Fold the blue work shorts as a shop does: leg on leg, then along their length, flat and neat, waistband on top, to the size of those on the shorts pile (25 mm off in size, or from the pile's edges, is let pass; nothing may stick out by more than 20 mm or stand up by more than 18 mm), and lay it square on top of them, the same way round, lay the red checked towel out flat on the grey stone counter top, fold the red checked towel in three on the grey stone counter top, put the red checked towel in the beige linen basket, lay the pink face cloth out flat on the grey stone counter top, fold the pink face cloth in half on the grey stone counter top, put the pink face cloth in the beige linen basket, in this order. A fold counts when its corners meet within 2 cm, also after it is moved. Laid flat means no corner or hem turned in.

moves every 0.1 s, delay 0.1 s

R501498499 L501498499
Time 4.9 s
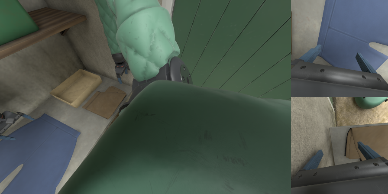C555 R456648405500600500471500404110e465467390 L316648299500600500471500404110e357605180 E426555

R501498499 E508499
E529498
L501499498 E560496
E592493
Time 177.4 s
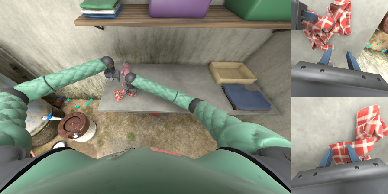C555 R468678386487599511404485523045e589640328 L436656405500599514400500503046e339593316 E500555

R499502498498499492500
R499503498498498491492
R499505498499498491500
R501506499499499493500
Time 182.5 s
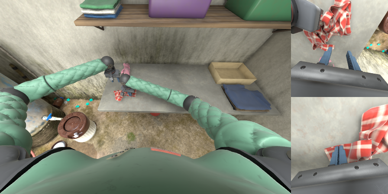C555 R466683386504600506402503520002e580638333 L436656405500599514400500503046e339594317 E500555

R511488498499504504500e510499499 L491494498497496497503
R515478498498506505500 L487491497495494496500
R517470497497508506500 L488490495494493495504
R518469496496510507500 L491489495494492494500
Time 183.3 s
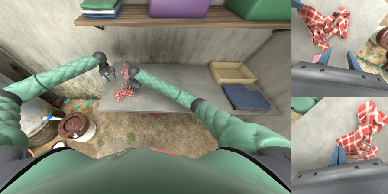C555 R476667384491600501408491539002e592640328 L430651403512599501402512485050e335592312 E500555

R514471496496512508500 L502489494492490492503
R514471495496512509500 L501489493492490492500
R514469494495512509500 L501488491491490492500
R515468495495512509500 L502488491491490493500
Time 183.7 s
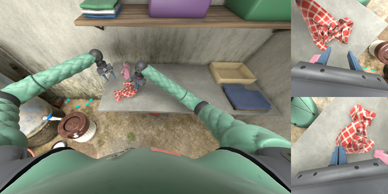C555 R482653382476597497420482558002e598642323 L430647401525596491408520466053e334592310 E500555

R514468495495512508500e513498497 L503489492492490493500e499500499
R514467495495512508500e514495499 L503488492492490492500
R514467495495512509500e510499496 L503488491492490492500
R514467495495512509500 L502489490492490493500
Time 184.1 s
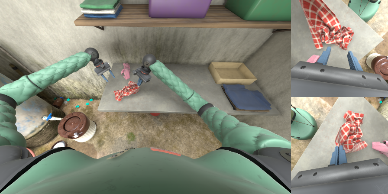C555 R488639380463593496435477572002e604643320 L431642397537591483417525450053e331591307 E500555

R513467495496512508500 L502488490492490493500
R512467496496512508500 L503488491492490492500
R512467496495512509500 L503489491492490492503
R512467497495512509500 L503489492492490493500
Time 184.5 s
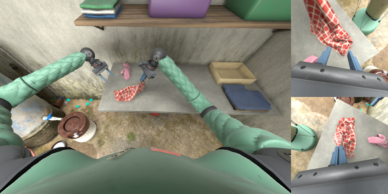C555 R493627379452588497450475583002e607644316 L431638394549585479427526436053e329591303 E500555

R512467497496512508500 L504490491491490493500
R511466498496511508500 L505490491491490492500
R511465497496511508500 L506489491492490492500
R511464497496511508500 L507489490492490492500
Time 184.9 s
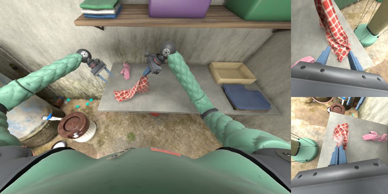C555 R498611378439580502472476593002e608646314 L432633390563575477443524421056e326591298 E500555

R511463497496511508500 L508489490492490492500
R510464498496511507500 L510490491492490492500
R510464498496510507500 L511490491491490493500
R511462498496511508500 L512490490491489492500
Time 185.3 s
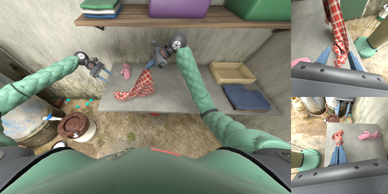C555 R503596377432572509491480597002e607645315 L435629387574564479458519411056e324592293 E500555

R510462498496511508500 L513489490492489492503
R509462497496511508500e489497509 L514489490492490492500
R510462498496511508500e489497510 L515490489492490492500
R510462498496511508500 L515491490491490492500
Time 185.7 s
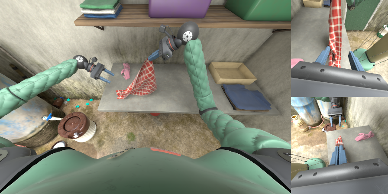C555 R507579377425565516509486599002e605644318 L441625383584552484475510404059e321592288 E500555

R509462498496511508500 L516490490491490492500
R507468498497509506500 L514491492494491494500
R506475498497507505500 L511493493495493495500
R505477499498506505500e471503509 L510494493495494496500
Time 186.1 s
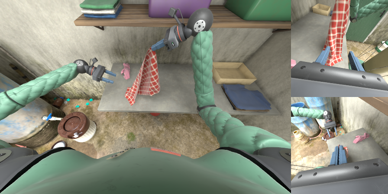C555 R510564376422558525526493596002e602641323 L447622379591541491490500400059e320592284 E500555

R504479499498505504500e437513508 L510494493496495496500
R503479499498506504500e417513508 L508495494496495496500
R502484499499505503500e429508506 L506496495497496497500
R502492498e465503503 L504497497498498498500
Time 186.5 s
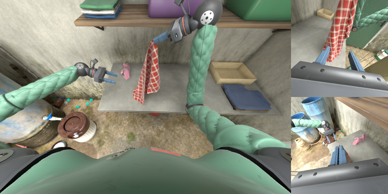C555 R512555377420553530534499594002e579644327 L450620377593535496499493400059e319593281 E500555

hold
R504499499500500500500
hold
R501499498
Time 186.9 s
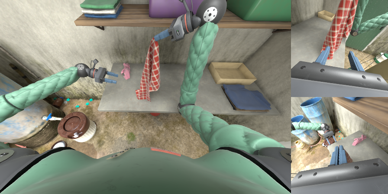C555 R513553377421552531536499593002e572644328 L452620376594533497500491400059e320593281 E500555

hold
L499499498
R500499498
hold
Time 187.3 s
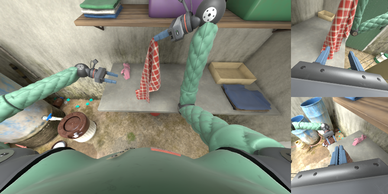C555 R512553376421552531536499593002e571644328 L451620376594533497500491400059e319593281 E500555

hold
hold
hold
R501498498
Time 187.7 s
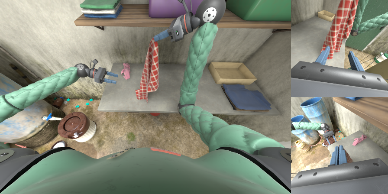C555 R512553376421552531536499593002e571645328 L451620376594534497500491400059e319593281 E500555

hold
hold
hold
hold
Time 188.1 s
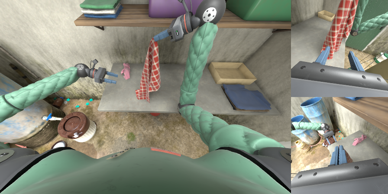C555 R512553376421552531536499593002e571645328 L451620376594533497500491400059e319593281 E500555

hold
hold
hold
hold
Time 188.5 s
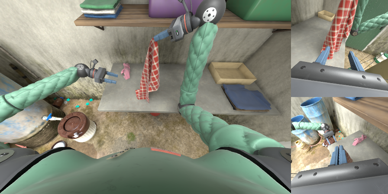C555 R512553376421552531536499593002e571645328 L451620376594534497500491400059e319593281 E500555

hold
hold
hold
hold
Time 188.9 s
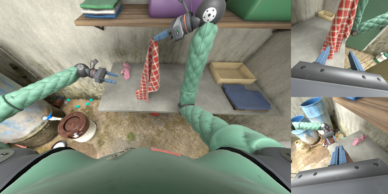C555 R512553376421552531536499593002e571645328 L451620376594534497500491400059e319593281 E500555

hold
hold
hold
hold
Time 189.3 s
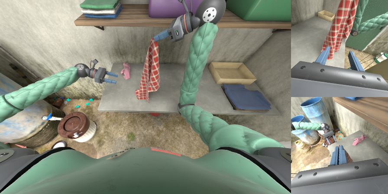C555 R512553376421552531536499593002e571645328 L451620376594534497500491400059e319593281 E500555

hold
hold
hold
hold
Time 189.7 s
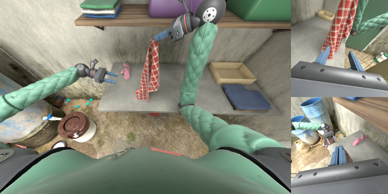C555 R512553376421552531536499593002e571645328 L451620376594534497500491400059e319593281 E500555

hold
hold
hold
hold
